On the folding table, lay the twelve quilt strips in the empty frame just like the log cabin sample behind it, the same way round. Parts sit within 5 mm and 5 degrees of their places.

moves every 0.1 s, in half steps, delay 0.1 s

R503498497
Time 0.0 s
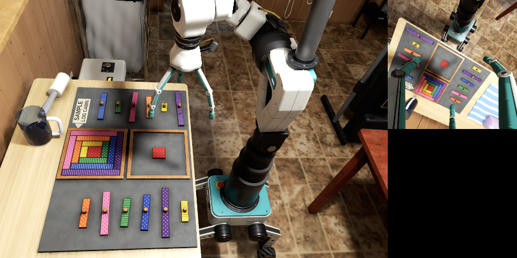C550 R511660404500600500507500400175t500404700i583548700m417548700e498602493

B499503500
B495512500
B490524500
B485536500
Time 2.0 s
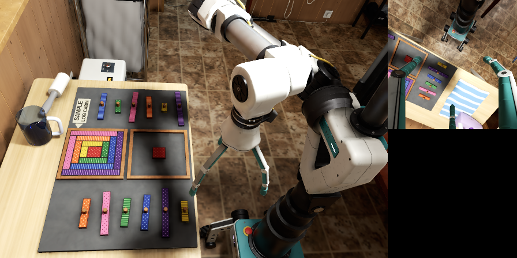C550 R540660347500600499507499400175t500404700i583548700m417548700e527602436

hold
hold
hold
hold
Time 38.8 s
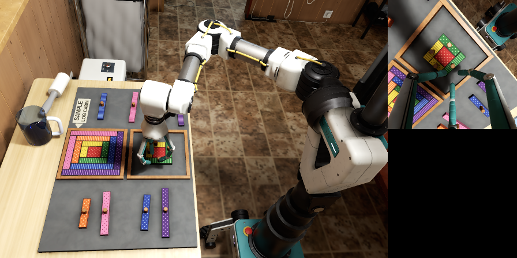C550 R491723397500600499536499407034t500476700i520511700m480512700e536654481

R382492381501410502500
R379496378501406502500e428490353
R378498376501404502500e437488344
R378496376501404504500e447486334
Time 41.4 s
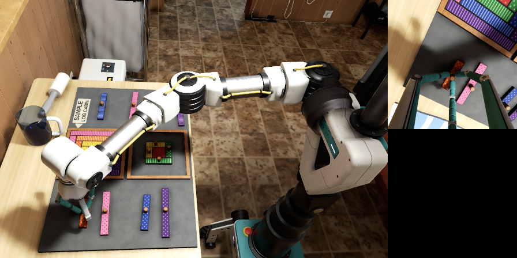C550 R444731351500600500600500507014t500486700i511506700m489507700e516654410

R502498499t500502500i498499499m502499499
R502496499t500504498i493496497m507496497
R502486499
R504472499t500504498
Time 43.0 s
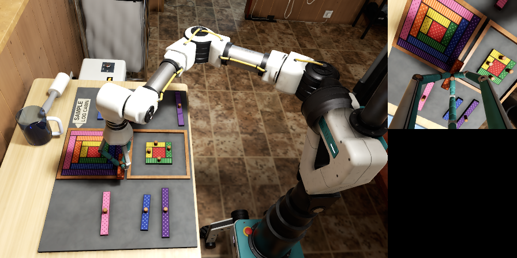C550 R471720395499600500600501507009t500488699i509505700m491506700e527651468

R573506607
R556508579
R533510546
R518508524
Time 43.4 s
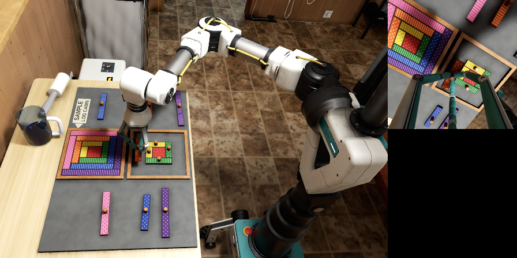C550 R480722410500600500600500507009t500488699i509505700m491506700e537652482

hold
R504500501
hold
hold
hold
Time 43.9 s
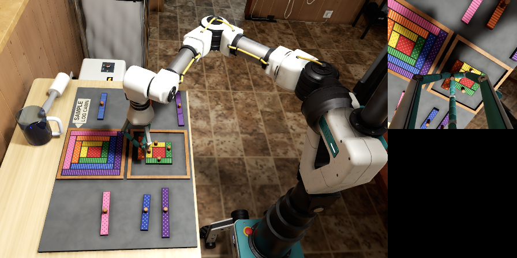C550 R481722411500600500600500507009t500488699i509505700m491506700e538652483

R501516498499502498500e500502500
R502536499501504498500
R502546499501504498500
R502544499
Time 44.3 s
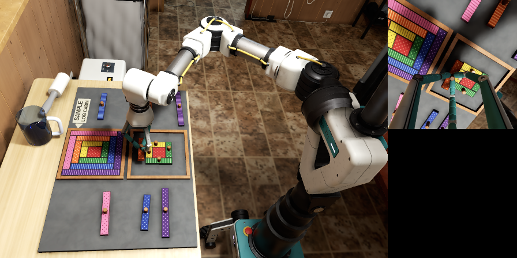C550 R481727411501600500600499506009t500488699i509505700m491506700e537653483

R508532498500502500500
R512520498
hold
hold
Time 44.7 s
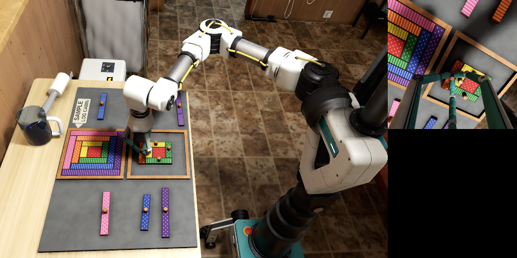C550 R482731411501600500600499505009t500488699i509505700m491506700e538655483

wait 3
Rt500503499i495498498m504497498
R502500499t500501500i498499500m501499500
Rt500499500i501500500m500501500
R502496499t500499500i501501500m499501500
R501486498t500498500i502501500m498501500
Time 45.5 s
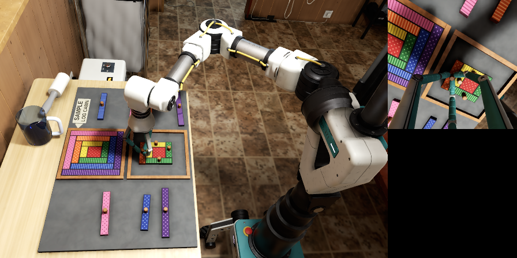C550 R482731411501600500600499505011t500487699i510505700m490506700e538655483

R502474499t500498500i503502500m498501500
R504460505t500495500i506504500m494503500
R503452518500498500500t500489500i510506500m490506500
R502456547500496500500t500486500i512507500m488507500
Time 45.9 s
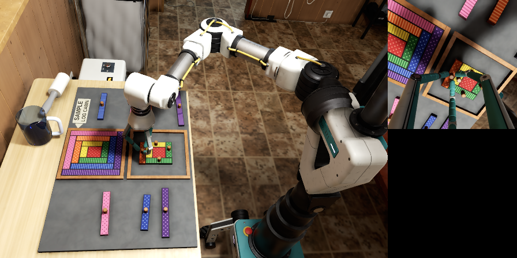C550 R483728412501600500600499505021t500482699i514508700m485508700e538654484

R504464580500494500500t500491500
R504478616500492500500
R503486639501492502500e577486573
R503494654501490502500e582490571
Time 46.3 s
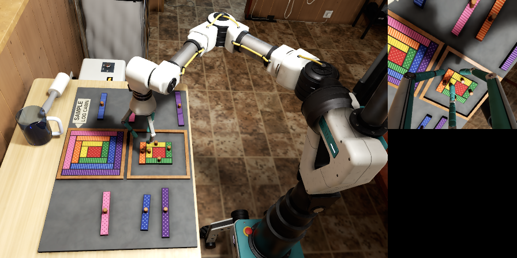C550 R483723427501600500600499509045t500471700i525514700m475514700e547651493

R505496660501490502500e586488568
R506498661501490502500
R506498657501490502500
R505498639501492502500
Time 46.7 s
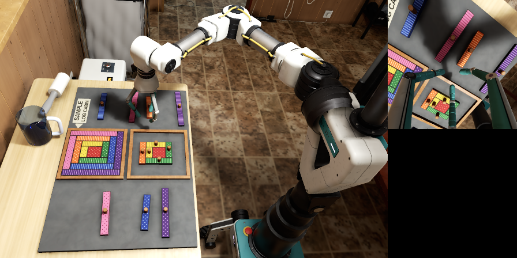C550 R483722453500600500599500514045t500471700i525514700m475514700e560650503

R504498616501492502500
R503498579
R503498545
R502500520502498499500
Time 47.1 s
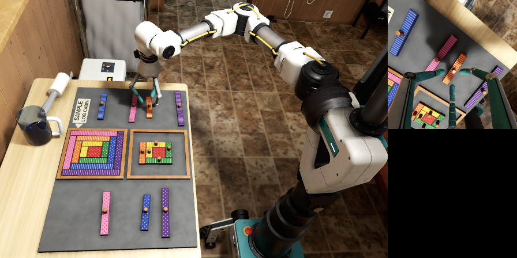C550 R483723467500600499598500517045t500471700i525514700m475514700e566649507

hold
hold
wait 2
R501504496500504500500t500505500i495497499m506497499
R501512496500506500500
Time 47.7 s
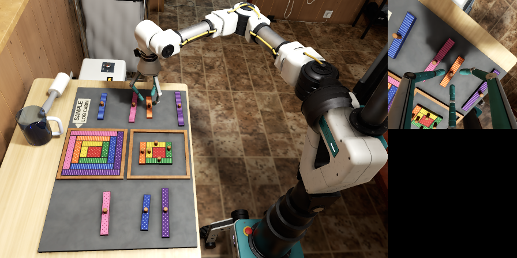C550 R483723469500600500598500518045t500471700i525514700m475514700e567649507

R503518495500508500500t500505500i495497500
R503522495500508500500t500505500i496498500m504498500
R503524495t500505500i496498500m504498500
R501526498501504502500t500505500i496498500m504498500
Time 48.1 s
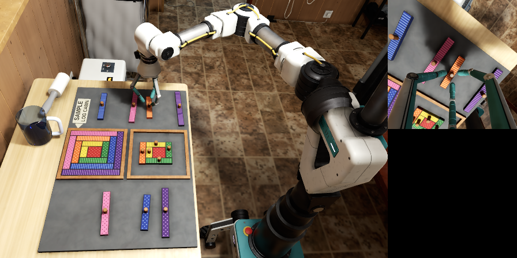C550 R483726469500600500599500514029t500479699i518510699m482511699e567651507

R501524498t500505500i496498500m504498500
R501522498500502500500t500505500i496498500m504498500
Rt500505500i496498500m504498500
R501506498t500505500i496498500m504497500
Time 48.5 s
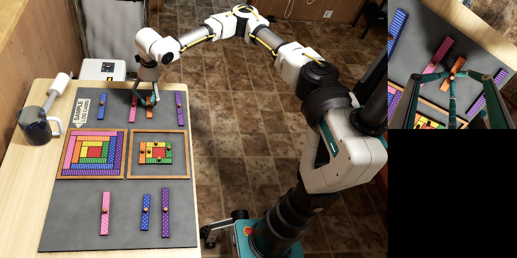C550 R483730468500600500599500512018t500485699i513508699m487508699e566652507

Rt500505500i496498500m503497500
Rt500505500i496498500m504497500
Rt500499500i496497500m499500500
R504496499t500503499i497498499m503498499
R504486499t500505498i495497498m506496498
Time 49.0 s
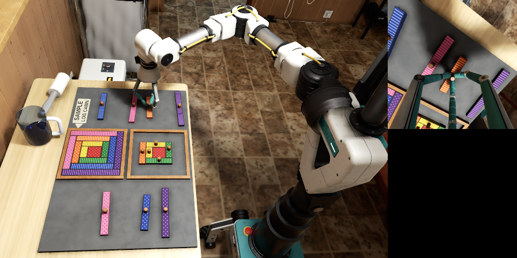C550 R483731468500600500599500512011t500489700i510506700m489506700e566652507

R503472497t500507498i496498498
R503452495501504502500
R505440488500512500500t500505499i496497498e498478501
R508442472500530500500i495497498
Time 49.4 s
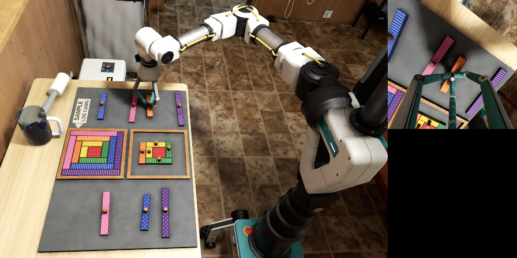C550 R483727468500600500599500511009t500490700i509506700m490506700e567650507

R511454455500548500500
R516472436500568500500
R519484425500582500500
R523492418500592500500
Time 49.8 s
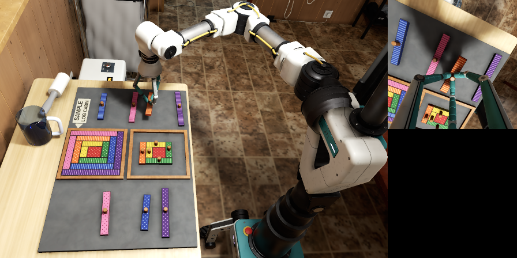C550 R484721463500600500600500490009t500490700i509506699m490506700e566648507

R524496413499596498500
R524498413499598498500
R522498414499598498500
R522496414500598500500e471500482
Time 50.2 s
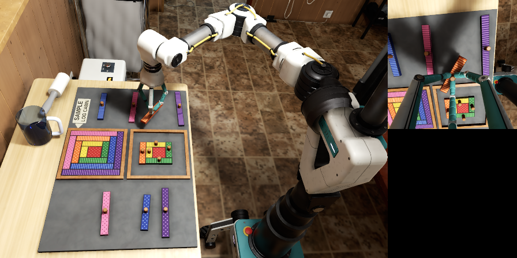C550 R487720450500600500583500444009t500490700i509506699m490506700e562649504

R522496414500596500500
R522498416500594500500
R521502418500590500500
R517506434500574500500
